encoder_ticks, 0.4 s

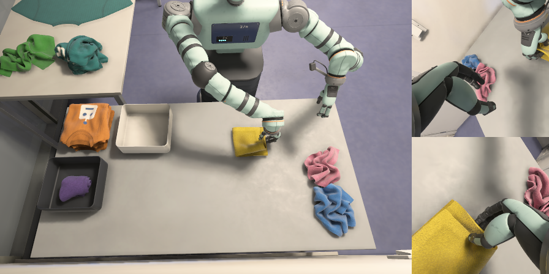R joints 109 6 -100 56 131 -70 -3, 497 122 800, -1 -46 -89, 1 89 -46, 18, tips 12 24 104, 18 54 105, 3 55 105. L joints 35 61 8 131 113 -135 87, 446 311 961, -9 0 -100, -99 8 9, 39, tips 13 -14 104, 18 -65 105, 3 -65 105. Torso joints 175. Base. Camera 948 -107 1797, -42 -2 -91, 2 100 -3
3284,2115,905,2684,3544,1252,2009,18,12,24,104,18,54,105,3,55,105,2445,2739,2141,3534,3338,514,3037,39,13,-14,104,18,-65,105,3,-65,105,175,0,0,2048

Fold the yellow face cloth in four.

3278,2088,929,2639,3552,1261,1985,25,13,20,104,18,59,105,3,59,105,2444,2738,2141,3534,3337,514,3036,39,13,-13,104,18,-66,105,3,-65,105,175,0,0,2048
